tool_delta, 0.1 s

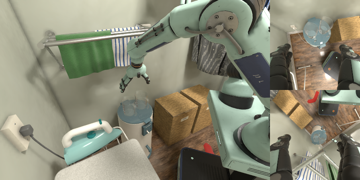R 298 35 875, 0 100 0, -33 0 -94, 152, tips 0 -92 177, 15 90 178, -15 90 178. L -15 394 688, -8 92 39, 94 -5 32, 152, tips 0 92 177, 15 -91 178, -15 -91 178. Camera 1425, -2 53 85, 100 4 0

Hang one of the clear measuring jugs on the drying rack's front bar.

R500500500500500500500 L513482565497507514500
